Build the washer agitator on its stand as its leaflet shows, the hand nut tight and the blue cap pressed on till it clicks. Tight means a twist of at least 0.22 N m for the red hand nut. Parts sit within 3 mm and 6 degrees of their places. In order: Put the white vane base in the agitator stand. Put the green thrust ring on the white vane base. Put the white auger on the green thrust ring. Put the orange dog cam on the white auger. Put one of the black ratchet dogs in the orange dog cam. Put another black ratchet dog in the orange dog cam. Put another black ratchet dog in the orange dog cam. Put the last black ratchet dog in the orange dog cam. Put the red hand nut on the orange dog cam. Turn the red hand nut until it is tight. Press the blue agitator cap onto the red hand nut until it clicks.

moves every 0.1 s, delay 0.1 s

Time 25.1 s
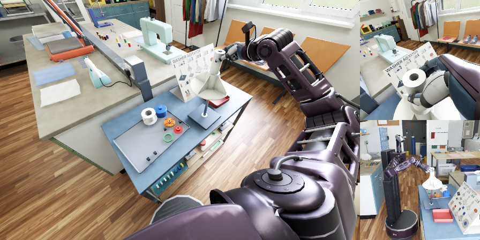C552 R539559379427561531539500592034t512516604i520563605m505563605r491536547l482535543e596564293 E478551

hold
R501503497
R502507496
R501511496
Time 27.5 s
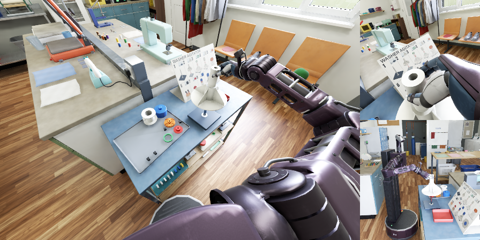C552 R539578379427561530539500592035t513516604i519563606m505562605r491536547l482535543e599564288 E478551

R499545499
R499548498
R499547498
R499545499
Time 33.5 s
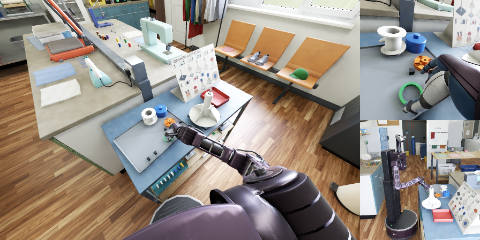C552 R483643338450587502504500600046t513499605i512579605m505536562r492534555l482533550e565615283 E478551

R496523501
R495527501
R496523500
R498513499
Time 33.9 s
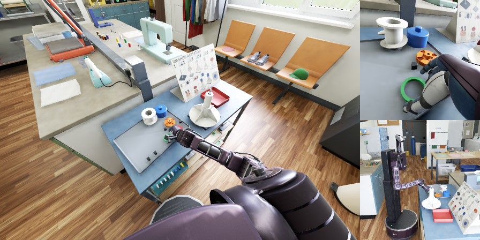C552 R482651339450587502504500600046t513499605i512579605m505536562r492534555l482533550e563617281 E478551

hold
R500502499
hold
Rt498501499
R499501500t498504499i500494500
R499500500t498505500
Rt499507500i500494500
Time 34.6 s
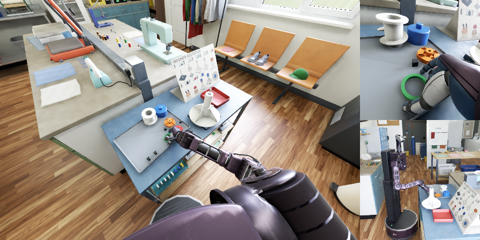C552 R482653339450587502504500600044t514500604i513577605m505536562r492534555l482533550e562618281 E478551

R499500500t499507500i500494500
Ri500494500
Rt499505500i500494500
Rt499502500i500497500
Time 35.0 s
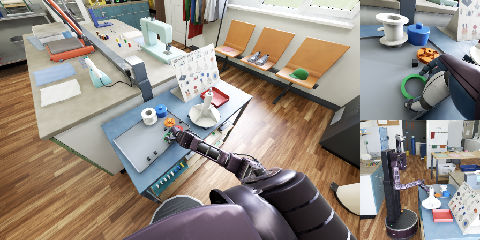C552 R482653339450587502504500600036t514506604i513571605m505536562r492534555l482533550e562618281 E478551

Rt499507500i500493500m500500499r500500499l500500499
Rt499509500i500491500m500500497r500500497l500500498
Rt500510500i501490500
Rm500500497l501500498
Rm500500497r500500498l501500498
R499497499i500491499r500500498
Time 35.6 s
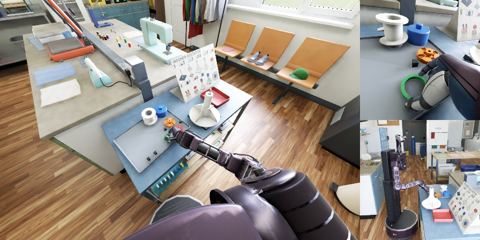C552 R482653339450587502504500600034t514506604i513570605m505537558r492534552l482533547e562618281 E478551

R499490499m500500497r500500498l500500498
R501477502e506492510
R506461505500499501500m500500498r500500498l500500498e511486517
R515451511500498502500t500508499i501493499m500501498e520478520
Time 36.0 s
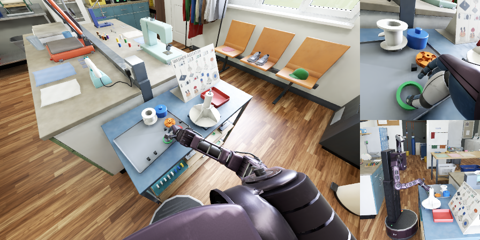C552 R482647339450587502504500600023t514514604i513562605m505537555r492534550l482533545e563617282 E478551

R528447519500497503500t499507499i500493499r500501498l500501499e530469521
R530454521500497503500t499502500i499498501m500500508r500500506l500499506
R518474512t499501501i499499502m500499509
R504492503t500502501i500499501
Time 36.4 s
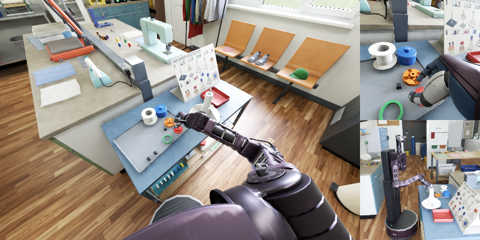C552 R492628346447585501501500600015t513519604i513557605m505536558r492534552l482533547e573606290 E478551

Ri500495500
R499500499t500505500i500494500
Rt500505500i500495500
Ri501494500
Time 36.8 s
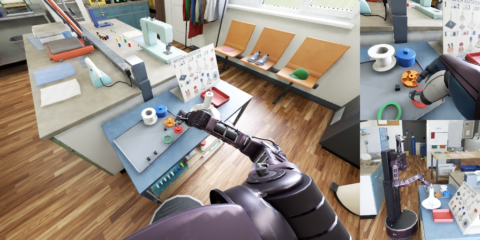C552 R492627346447585500501500600009t513523604i513553606m505536562r492534555l482532550e574605290 E478551

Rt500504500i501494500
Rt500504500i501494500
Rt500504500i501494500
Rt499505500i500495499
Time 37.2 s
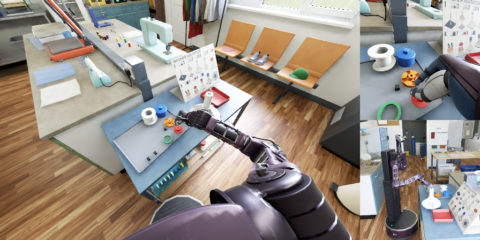C552 R492627346447585500501500600001t513528605i514546606m505536562r492534555l482532550e574605290 E478551

Rt500503500i500498500
Rt500488500i499515500
Rt500478500i498529500
Rt500467500i499532501
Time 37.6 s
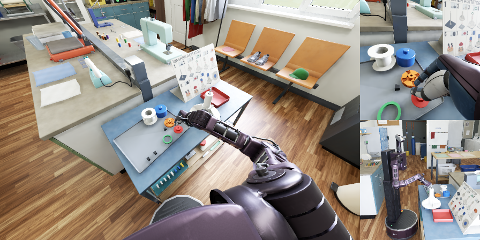C552 R492627346447585500501500600006t513525605i513551606m505536562r492534555l482532550e574605290 E478551

Rt500470499i500530499
Rt500480498i500520497
Rt500490498i500511497
hold
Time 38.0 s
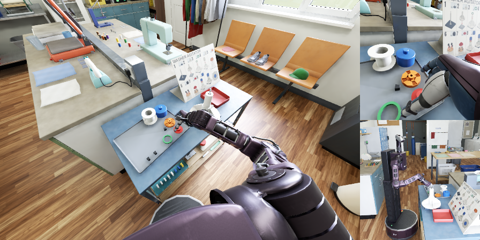C552 R492627346447585500501500600057t513492604i513587605m505536562r492534555l482532550e574605290 E478551

hold
R498501499t500501500i500499500
R492510493500502502500t500509502i500491502
R486521486500504504500t500508502i500493502m500500499l500500499
R480530479500505505500t500506501i500497500m500501500l500501500
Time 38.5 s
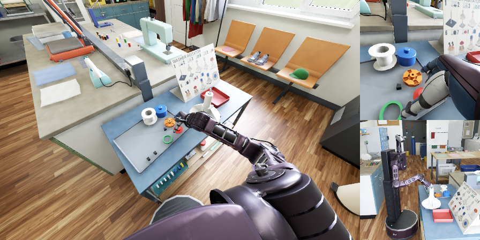C552 R491630344445584501502500600052t513494604i513581606m505536562r492534555l482532550e573606289 E478551

R477533477501505506500t500504500i500501499m500500501
R481528481501505505500i500502498m500500501
R487519487501504503500i500503498
R493509493500502502500l500499500
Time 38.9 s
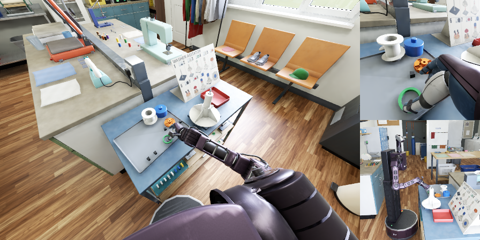C552 R483641337440580506509500600045t513500605i513579606m505537563r492534555l482533550e567616279 E478551

R497504497t500502500i500501500m500500499
R499501499500500500500t500499500i500499500
Rt500499500
hold
R499506500
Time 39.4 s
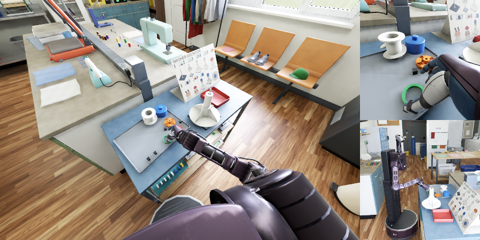C552 R482643336439579506510500599046t513500605i513579605m505537562r492534555l482532550e565618276 E478551

R498517501
R497525501
R497525500
R497518499
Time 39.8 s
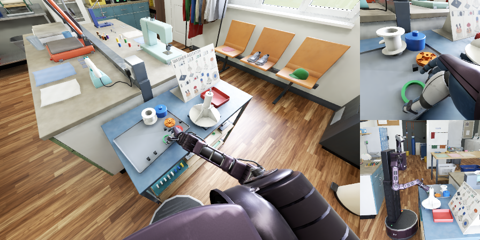C552 R481649336439579506510500599046t513499605i513579605m505537562r492534555l482532550e564619275 E478551

R498509499
hold
R499502500
Ri499500500
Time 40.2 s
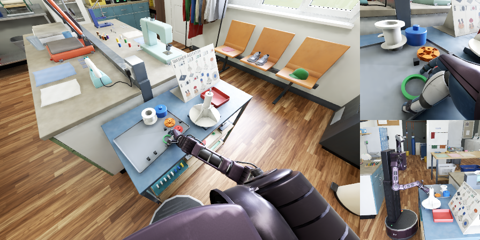C552 R481653336439579506510500600046t514499605i513579605m505537562r492534555l482532550e563621274 E478551

Rt498504499i499494500
R499501500t498504500
R499500500t498505500e502498504
R499500500t498505500i499494500e502498504
Ri500494500
Rt499505500i500494500
Rt499504500i500494500
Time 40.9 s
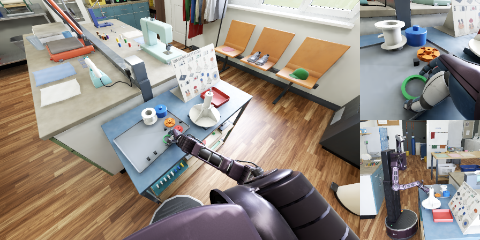C552 R481653336439579506510500599039t514504604i513573605m505537562r492534555l482532550e563620274 E478551

Rt499504500i500494500
Rt499503500i500496500
Rt499507500i500492500m500500498r500500498l501501498
Rt499509500i500492500m500500497
Ri500491500r500500497l501500498
R499500500t500509500m500500497l500500498
R499494500r500500498l500500498
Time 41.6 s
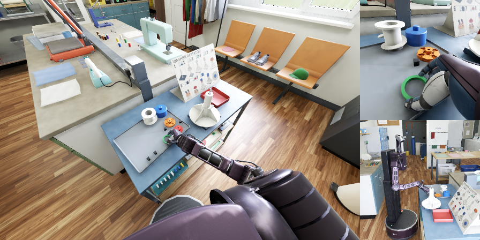C552 R481653336439579506510500599035t513506604i513569606m505537559r492534553l483533548e563620275 E478551

R500485500
R503468502i501491499m500500497r500500498l500500498
R507454505500500501500
R517445512500500502500r500500498l500501498
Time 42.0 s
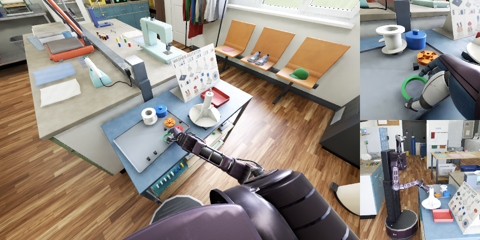C552 R481647337439579506510500599035t513506605i512569606m505537557r492534551l482533546e564619276 E478551

R526442519500500503500m500501498r500501498e528471525
R535442525501501503500e534464524
R539446528501501504500e536460519
R543451530500502504500e537457513
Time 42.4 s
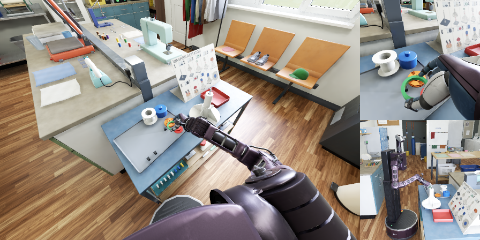C552 R491624344436577507511500599035t513505605i513569605m505538554r492534548l482534544e574609285 E478551

R546455533500502505500r499501499l500501499
R549460535501502505500
R552463537501502505500
R553466537501502505500
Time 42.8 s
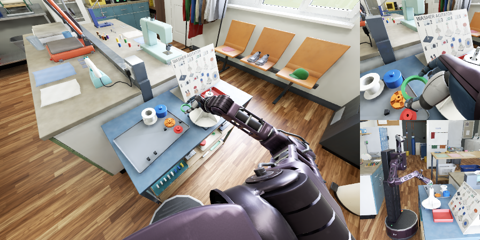C552 R509606357432572509514500599035t513505605i513569605m505538553r491535548l482535543e588591289 E478551

R553467537501502506500
R552472537501502506500
R549480535501502505500
R534502524501502503500
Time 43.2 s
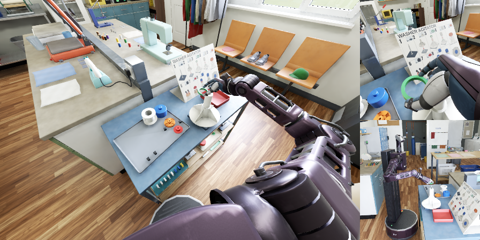C552 R531593372426567512516500599035t513505605i513569605m505538553r491535547l482535543e596576288 E478551

R516522512
R503532503
R499527500
R499517499
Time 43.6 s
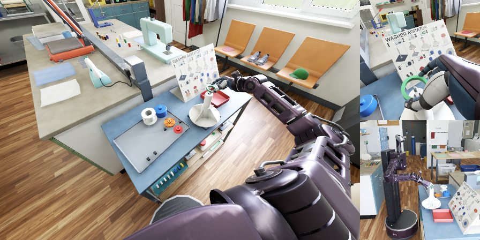C552 R540598379425564513517500599035t513505605i513569605m505538553r491535547l482535543e595578288 E478551

R499506499
hold
hold
hold
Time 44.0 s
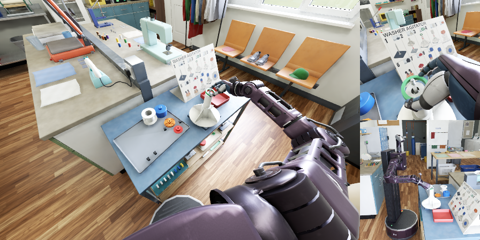C552 R540602379425565514518500598035t513505605i513569605m505538553r491535547l482535543e595580288 E478551

R499500499
hold
R499501500500500502500
R499503500500500503500
R499504500
R499503500
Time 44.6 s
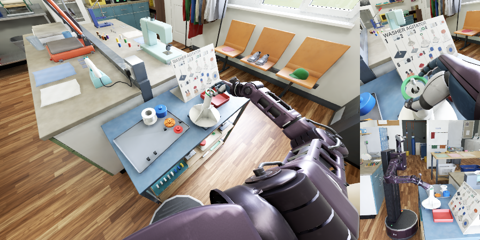C552 R540603379424563513517500598035t513505605i513569605m505538553r491535547l482535543e595581287 E478551

R498502500
R497500500
hold
R497499499
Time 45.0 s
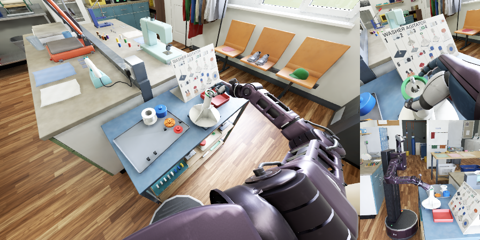C552 R540604379423563513518500598035t513505605i513569605m505538553r491535547l482535543e594582288 E478551

R497500499500500498500t501510500
R497500500499500495500
R498501500499500492500
R498501500498500489500
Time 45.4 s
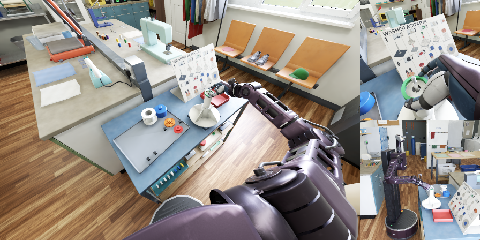C552 R539605379425565513517500598035t513506605i513569605m505538553r491535547l482535543e594581288 E478551

R497502499498500488500
R497502499498500489500
R498502499499500493500
hold
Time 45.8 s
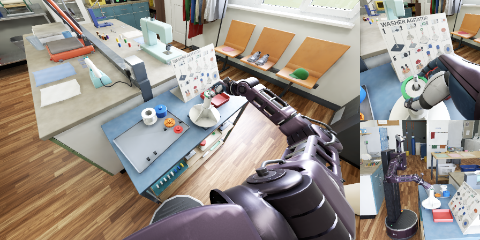C552 R539606379436576511517500598035t513506605i513569605m505538553r491535547l482535543e593580291 E478551

hold
hold
R499511499501500502500
R500522500501500505500
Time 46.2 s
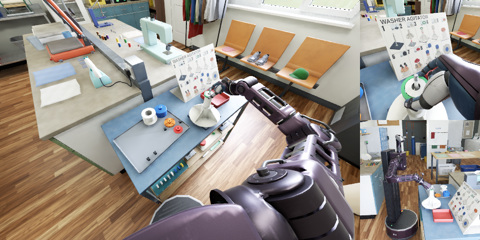C552 R539606379437577511518500598035t513506605i513569605m505538553r491535547l482535543e593580291 E478551

R500530500501500506500
R500530500501500506500
R499531499501500504500
R499530499
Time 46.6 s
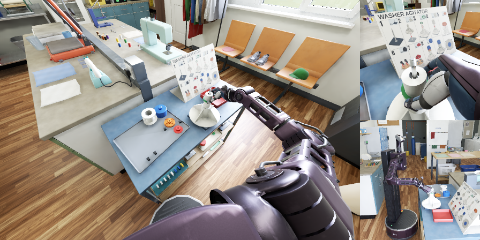C552 R539616379432572512517500599035t513506605i513569605m505538553r491535547l482535543e591585289 E478551

R499523499500500501500
R499516499
R499508499
hold
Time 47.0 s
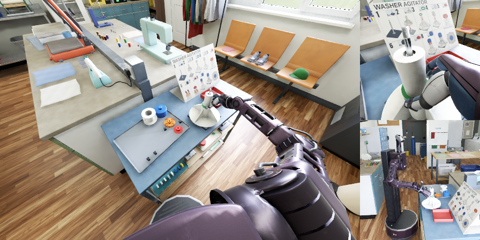C552 R539626379430571512517500599035t513506605i513569605m505538553r491535547l482535543e589590288 E478551

hold
R499500499t500507500i500494500
Rt500502500i500498500
Rt500499500i500501500
R501499499t500497500i500503500
R512491497t500495500i500505500
R524482495t499494500i500508500m500499504r500500501l500499503
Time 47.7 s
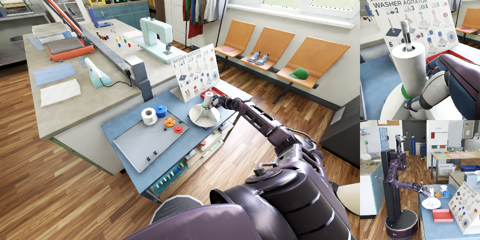C552 R539627379430571512517500599038t514504605i513571605m505538553r491535547l482535543e589591288 E478551

R530477494t499498500i500506500m500500505r500499505
R527479494m500500505r500500504l500498504
R515487496m500500505r500500502l500500502
Rm500499504r500500502l500500501
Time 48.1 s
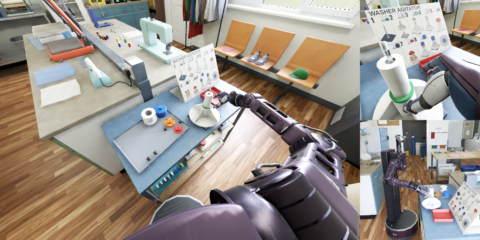C552 R549620378430571512517500598045t513500605i513578606m505537558r491535551l481534546e595583285 E478551

R499499500l501500501
hold
Rr500500502l500500501
R502497493t500511500i500489500r500499503l500499502
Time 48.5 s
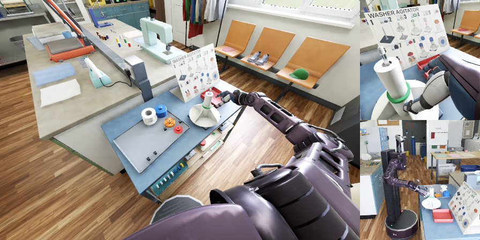C552 R551618377430571512517500599044t513500605i513578606m505536562r491535553l482533548e596582284 E478551

R505491483500499499500r500499502
R494491470500497498500t500510500i500490500
R471498459500493497500t500508500
R448505457499490497500t500501500i500495500
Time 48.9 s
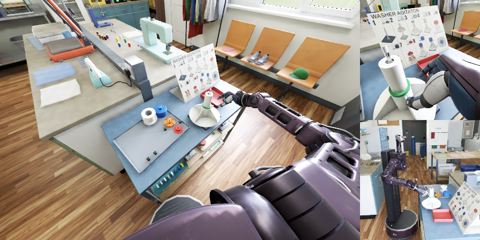C552 R552616371431572511516500599029t513511605i513568606m505536562r491534555l482532550e600575281 E478551

R435505464499488496500t500501500
R430503474500488496500t500499500i500498500
R428501483500488495500t500506499i500494499m500500499r500500499l501500499
R425500487500487495500t500503500i500499500m500500501r501500500l501500500
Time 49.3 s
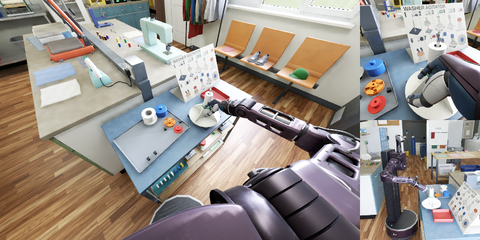C552 R529618357434575501501500600024t512513605i513563606m505536562r491534555l482532550e599579281 E478551

R423498490501487495500t500505499i500496499m500501500r500500499
R424499493501487496500t500499500i500502500m500500501r500500501
R424499495501487496500t500499500
R425501500501488495500
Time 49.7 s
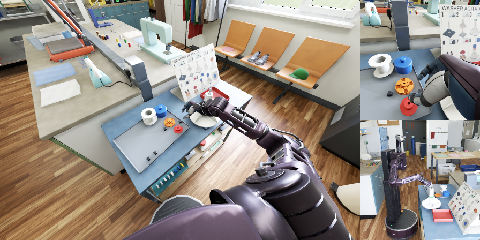C552 R499618352440580490484500599018t513518604i513560605m505537562r492534555l482532550e582596292 E478551

R425502506501488495500
R430505517502489496500
R438509530502491497500
R453515532502494498500
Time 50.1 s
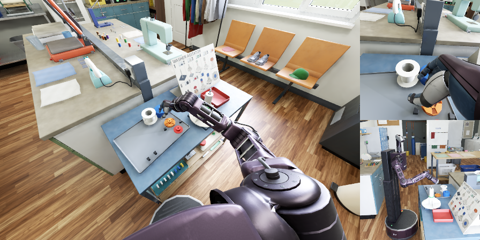C552 R470619355448583482467500595021t512516604i513562605m505536563r492534556l482532550e556602305 E478551

R471522521501497499500
R487521509
R497512502
hold
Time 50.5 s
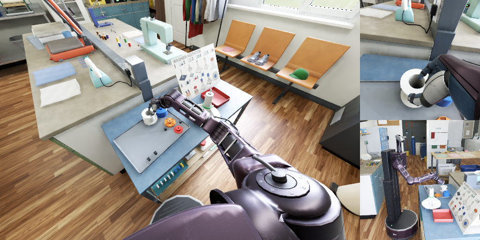C552 R457627363451585479461500592021t512516604i513562605m505536563r492534556l482532550e540601310 E478551

hold
hold
hold
hold
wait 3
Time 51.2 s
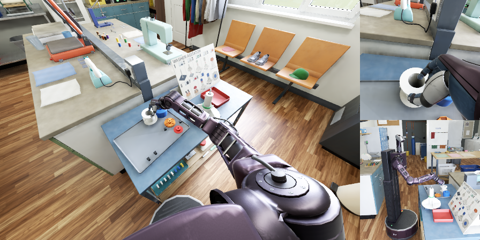C552 R456628364451585480462500592021t512516604i513562605m505536563r492534556l482532550e540602310 E478551

R499509498
R497517498
R495520497
R495516497
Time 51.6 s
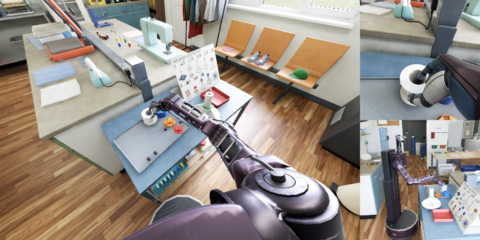C552 R456632364451585480462500592021t512516604i513562605m505536563r492534556l482532550e539603309 E478551

R497509497
hold
R500500499
hold
hold
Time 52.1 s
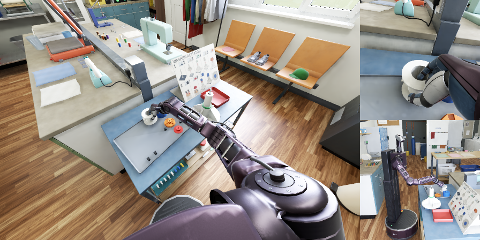C552 R455636363451585480462500592021t512516604i513562605m505536563r492534556l482532550e538604308 E478551

R499499499t500505500i500495500
hold
R498499499t500505500i500495500
Rt500504500i500495500
Rt500504500i500495500
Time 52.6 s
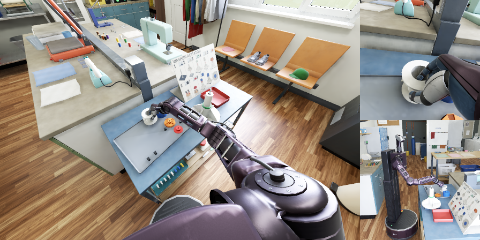C552 R455636363451585480462500592014t513521604i513558605m505536563r492534556l482532550e538604308 E478551

Rt500504500i500495500
R500499499t500504500i500495500
Rt500501500i500498500
Rt501511497i502488496m500500498r500500498l500501499
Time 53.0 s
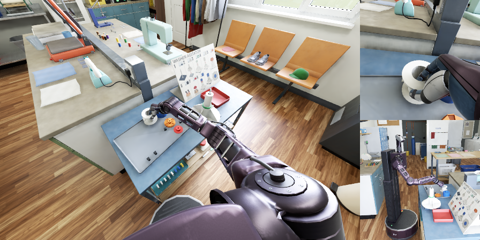C552 R455636363451585480462500592008t513524605i513553606m505536563r492534556l482532550e538604308 E478551

Rt502521492i504478491m500500497l500500498
Rt503528487i505473486r500500497
Rm500500497l501500498
R500495499t504528488i506472486r500500498l501500498
R499487499m500500497r500500498
